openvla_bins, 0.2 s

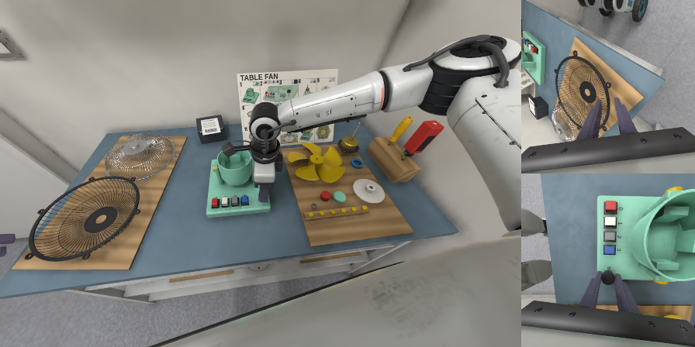R 10 63 550, 0 65 76, 2 -76 65, 30. L -629 175 422, 38 25 89, -59 80 3, 29. Base. Head -15 50. Camera 534, 0 -65 -76

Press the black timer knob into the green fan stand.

121 131 132 128 128 128 37 128 128 128 128 128 128 59 128 128 128 128 128
